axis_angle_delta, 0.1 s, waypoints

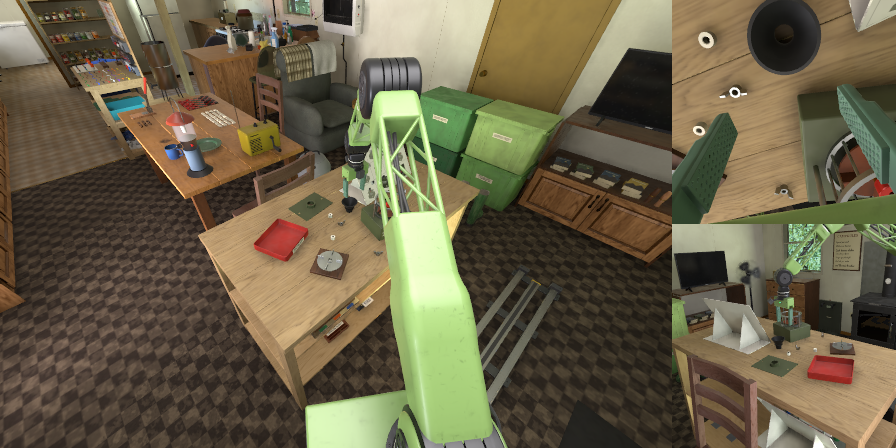R 1011 -39 152, 1 0 -100, 47 -88 0, 84. Base. Head -8 43. Camera 22 183 892, 72 -10 -68, -14 -99 0

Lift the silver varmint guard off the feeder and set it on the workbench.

position: -5.3 -9.6 4.6; rotation: 0.03 0.04 -1.00 5.6
base: 0.0 0.0 0.0
head: -0.1 0.0
